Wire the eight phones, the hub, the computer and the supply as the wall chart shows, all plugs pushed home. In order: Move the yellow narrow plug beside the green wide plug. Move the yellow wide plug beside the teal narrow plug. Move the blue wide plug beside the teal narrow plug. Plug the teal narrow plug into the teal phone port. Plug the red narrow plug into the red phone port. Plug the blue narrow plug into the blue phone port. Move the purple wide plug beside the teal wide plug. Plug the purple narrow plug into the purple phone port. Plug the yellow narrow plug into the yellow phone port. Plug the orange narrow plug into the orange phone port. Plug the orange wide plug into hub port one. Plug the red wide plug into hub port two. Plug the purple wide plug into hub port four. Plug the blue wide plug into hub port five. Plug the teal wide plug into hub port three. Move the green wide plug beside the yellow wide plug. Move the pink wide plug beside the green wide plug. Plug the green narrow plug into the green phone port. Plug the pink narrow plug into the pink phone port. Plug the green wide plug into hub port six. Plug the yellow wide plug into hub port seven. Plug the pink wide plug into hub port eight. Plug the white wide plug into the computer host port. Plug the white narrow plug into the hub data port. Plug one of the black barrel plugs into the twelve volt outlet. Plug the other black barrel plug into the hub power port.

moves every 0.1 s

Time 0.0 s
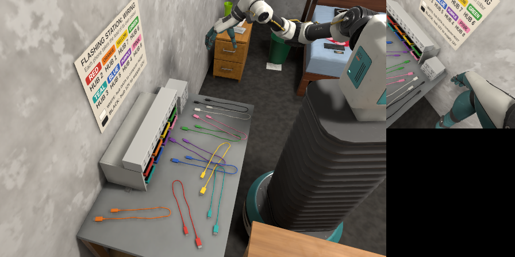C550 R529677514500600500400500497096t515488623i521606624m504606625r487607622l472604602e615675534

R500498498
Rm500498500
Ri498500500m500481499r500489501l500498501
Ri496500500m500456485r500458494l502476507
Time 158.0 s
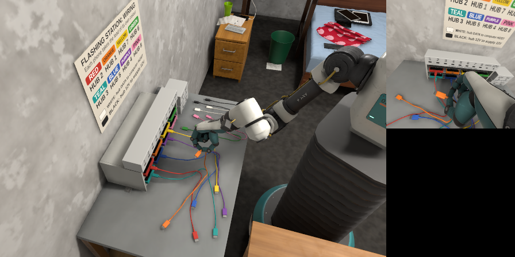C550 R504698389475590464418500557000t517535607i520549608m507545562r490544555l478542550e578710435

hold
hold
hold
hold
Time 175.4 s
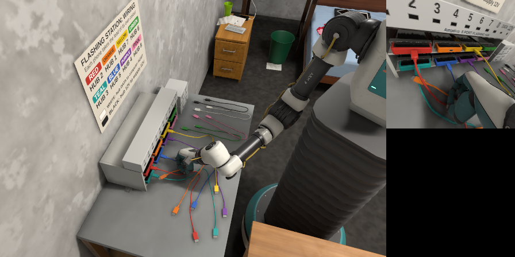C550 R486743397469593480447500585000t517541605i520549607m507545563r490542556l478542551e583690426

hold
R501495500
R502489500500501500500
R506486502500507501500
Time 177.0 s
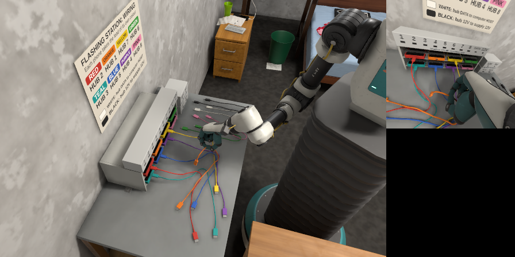C550 R511717405476593471423500564000t517541605i520549607m507545563r490543556l478542551e603692450

R515498500500478500500
R516498500500478500500
R516498500500478500500
R515498500500479500500
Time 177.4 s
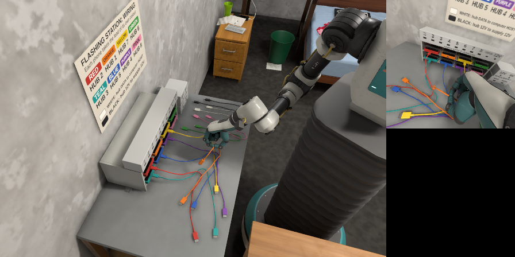C550 R518717406486593466407500536000t517541605i520549607m507545563r490543556l478542551e606687465

R515497500499479500500
R512498500499483500500
R509498500500488500500
R505499499500493500500
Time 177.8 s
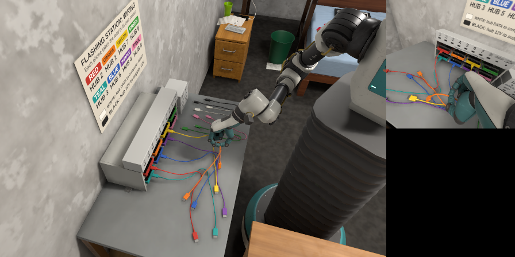C550 R522717406494593463401500516000t517541605i520549607m507545563r490543556l478542551e604679479

hold
hold
hold
hold
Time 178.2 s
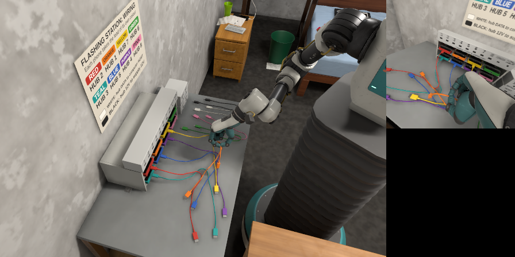C550 R523717406495593462401500514000t517541605i520549607m507545563r490543556l478542551e604678481

hold
hold
R500499498
hold
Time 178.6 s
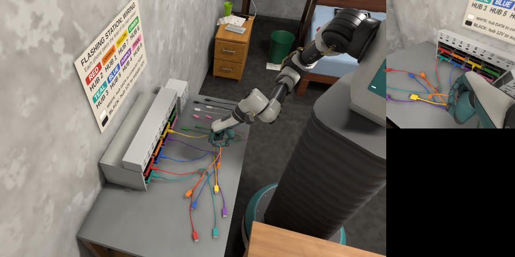C550 R523717406495593462401500514000t517541605i520549607m507545563r490543556l478542551e604678481

Ri504483486
R500499498
hold
hold
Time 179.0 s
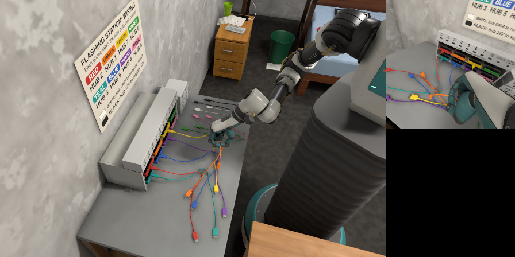C550 R523717406495593463401500514000t517541605i520549607m507545563r490543556l478542551e604679481

hold
R505503493500497500500
R510508486500495500500
R515512479501493500500
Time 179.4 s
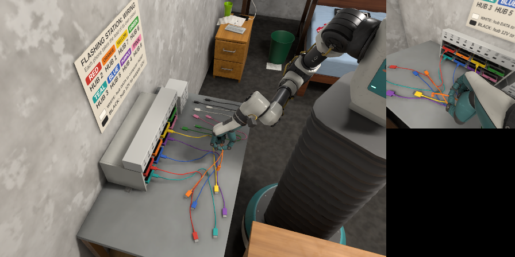C550 R525719402496593462400500509000t517541605i520549607m507545563r490543556l478542551e607681477

R518515476501491500500
R518518478500491500500
R515520484500493500500
R509520493500495500500
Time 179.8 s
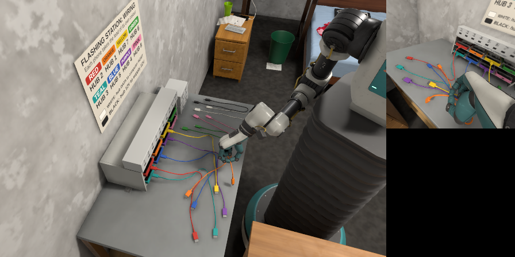C550 R532727394501593463400500497000t517541605i520549607m507545563r490543556l478542551e619687464

R504519501
R501519505
R501517506
R501515505
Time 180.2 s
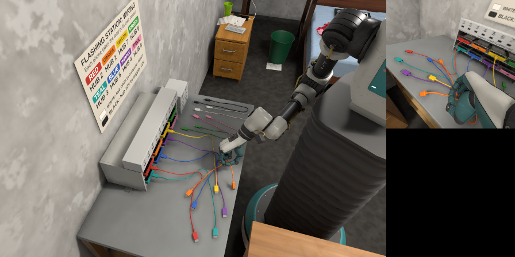C550 R533734397501593463400500496000t517541605i520549607m507545563r490543556l478542551e620686465

R500514505
R500514506
R500513506
R500511506
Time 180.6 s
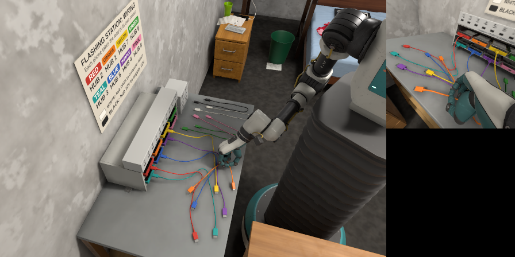C550 R533741399501593463400500496000t517541605i520549607m507545563r490543556l478542551e620686467

R500510505
R500506502
hold
hold
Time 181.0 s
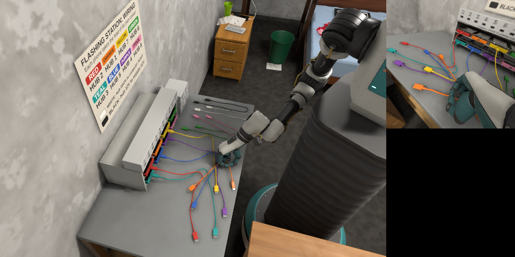C550 R533744401501593463400500496000t517541605i520549607m507545563r490543556l478542551e620685468

hold
hold
hold
hold
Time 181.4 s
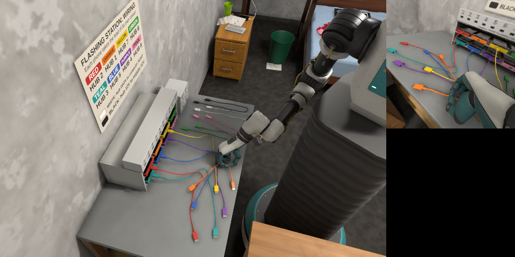C550 R533744401501593463400500496000t517541605i520549607m507545563r490543556l478542551e620685468

hold
hold
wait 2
Rt504518489
Rt503511493i503490491m500500502r500499502l500499501
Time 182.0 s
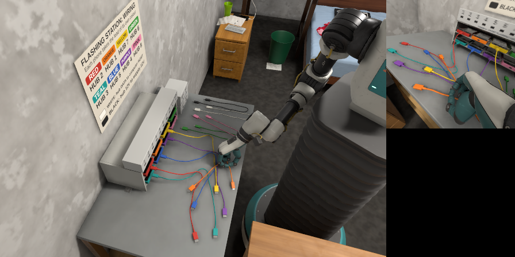C550 R533744401501593463400500496000t517541605i520549607m507545563r490543556l478542551e620685468

R500498499t502499500i500504498m499499507r500499504l501499503
Rt501489502i498515500r500497507l501497506
Rt501487503i498516501m500500508r500498507l501498507
Rt500487503i498513501m500500505
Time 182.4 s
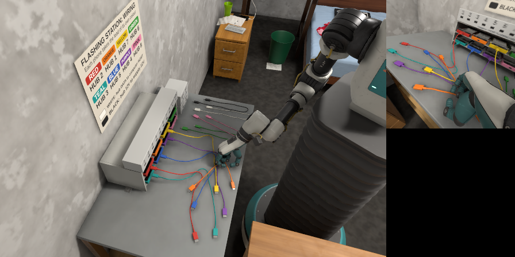C550 R533743401501593463400500496009t518530607i518564607m506544572r490540564l479539558e620685468

Rt500496500i499504501l500500502
Ri500499500m500500502r500500502l500500501
Rm500500501
Rt500501500
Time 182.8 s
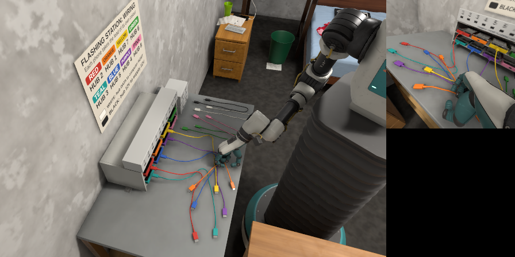C550 R533743401501593463400500496011t518528607i517565608m506543574r490540566l479539560e620685468

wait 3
R500498499
R500498499500500499500
hold
R500498499
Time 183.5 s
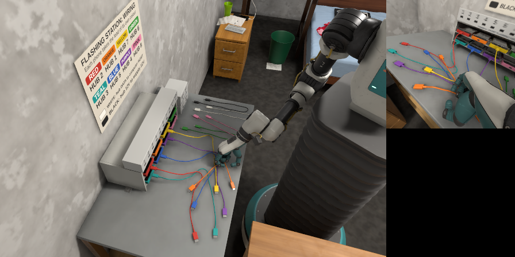C550 R533743401502593463400501496011t518529607i517565608m506543574r490540566l479539560e619685469

R500494499
R500489499
R500481498
R500476496499499500500
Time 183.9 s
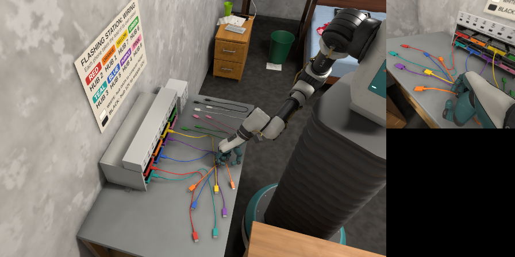C550 R533739401502593463400501496011t518529607i517565608m506543574r490540566l479539560e619684470

R502479486497497497500
R505486476496495493500
R504494475497494493500
R503500481498496495500
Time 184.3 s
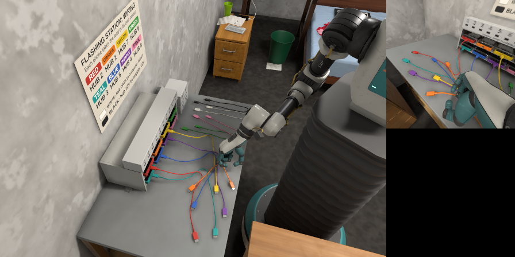C550 R535733394511591459401507490011t518529607i517565608m506543574r490540566l479539560e616686467

R502501490498498498500
R501500496499499499500
hold
hold
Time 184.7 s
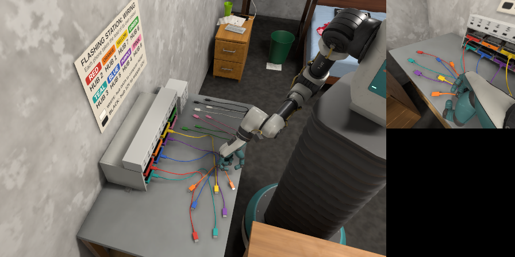C550 R535734391514590458401509488011t518529607i517565608m506543574r490540566l479539560e616687466

hold
hold
R499501496501497500500
R498504494501494501500
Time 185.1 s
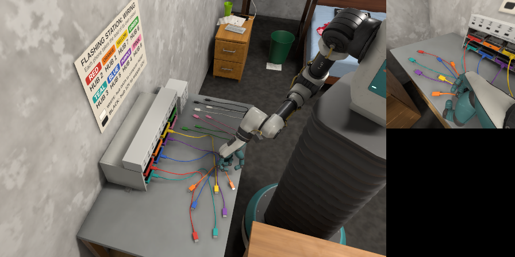C550 R535734391514590458401509487011t518529607i517565608m506543574r490540566l479539560e615687465

R497506491501491501500
R498507490502489500500
R497507489502488500500
R498507490502488501500
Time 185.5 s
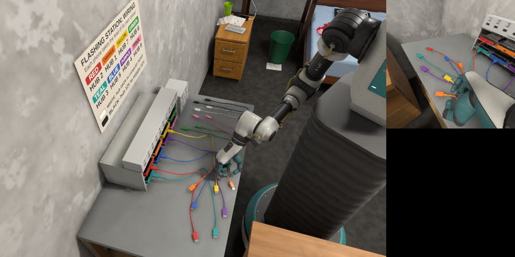C550 R534738387520591463405509470011t518529607i517565608m506543574r490540566l479539560e611688463

R498508490501489501500
R498509491501490501500
R498510493501493500500
R500510496501496500500
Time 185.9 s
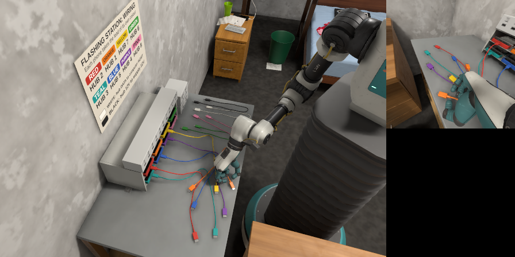C550 R533741384523592467409509459011t518529607i517565608m506543574r490540566l479539560e607689460

R501506498
hold
R500499499
hold
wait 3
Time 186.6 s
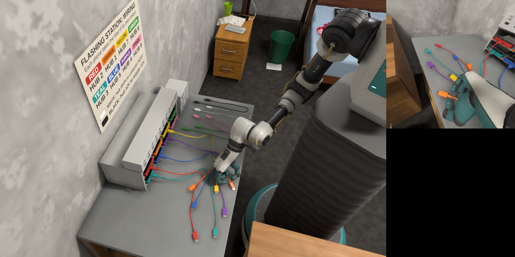C550 R533743384524592468410509458011t518529607i517565608m506543574r490540566l479539560e607690459

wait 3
R501500499t500504499i501495500
R502500500
Ri500495500
Rt500502500i500495500
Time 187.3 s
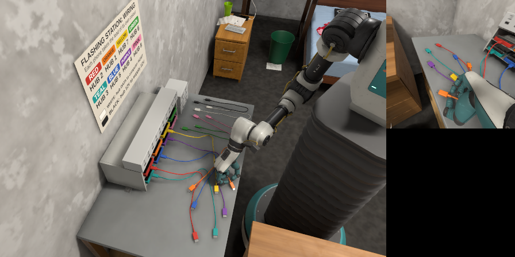C550 R534744384524592468410509458005t518532606i518560608m506543574r490540566l479539560e608690459

R500499499i500495500
Rt500502500i501495500
Rt500503500i501495500
Rt500503500i501495500
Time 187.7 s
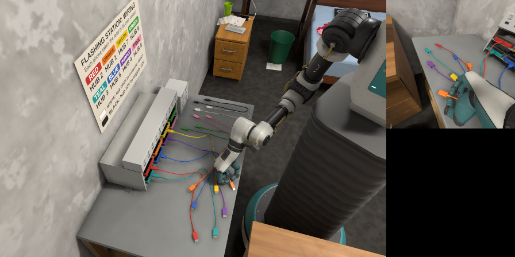C550 R534744384524592468410509458000t518535606i519554608m506543574r490540566l479539560e607690459

Rt500503500i500495499
Rt500499500i500499499
Rt501507496i502492495m500500499r500501498l500500499
Rt502515491i503486490m500500497r500500497l501500497
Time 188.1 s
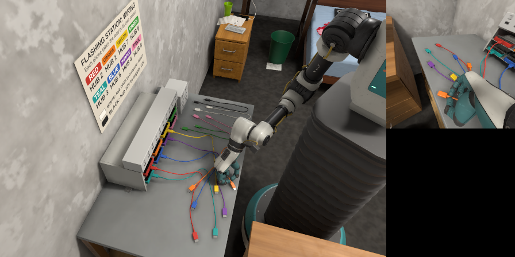C550 R534744384524592468410509458000t518536606i521552608m506543574r490540566l479539559e607690459

Rt502520487i502482486r500500497
Rt503520487m500500497r500500497l501501497
Rt504518490i503484489m500500497r500500497
Rt503513493i502488492m500500497r500500497l500500498
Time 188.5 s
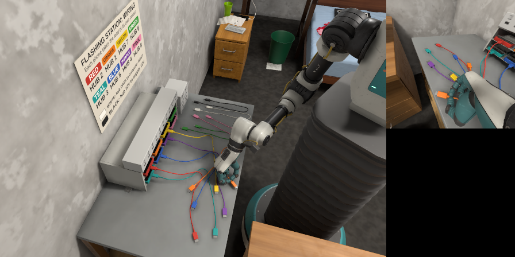C550 R534744384524592468410509458000t516537606i520550607m506544570r490540562l479540556e607690459

R500496499t503510496i502491495m500500497r500500497l500500498
R501492499t503510495m500500497l500500498
R501488499m500500497r500501497l500501498
R501485499
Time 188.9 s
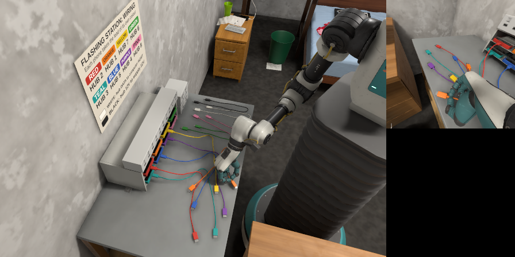C550 R534741384524592468410509458000t516537606i519550608m507544566r490540558l479540553e607689460

R500486499i502491494m500500497l500501498
R500489499m500501498r499501499
R500493499
hold
